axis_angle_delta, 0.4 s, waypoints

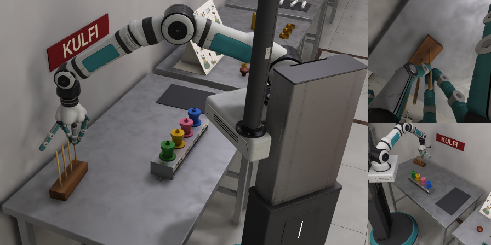R 394 606 153, 0 0 -100, -85 -53 0, 2, tips 0 -10 147, 113 -37 129, 6 7 149, -5 6 149, -112 -36 130. Base. Camera -965 883 1123, 74 -39 -55, -44 -90 4

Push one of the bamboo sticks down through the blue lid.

position: 0.1 -2.7 5.4; rotation: -0.01 0.01 -1.00 4.0; gripper: 0.0; thumb: 0.0 0.6 -0.4; index: -1.0 0.3 0.9; middle: -0.4 -0.5 -0.6; ring: 0.2 -0.4 -0.5; little: 1.1 0.4 0.9
base: 0.0 0.0 0.0
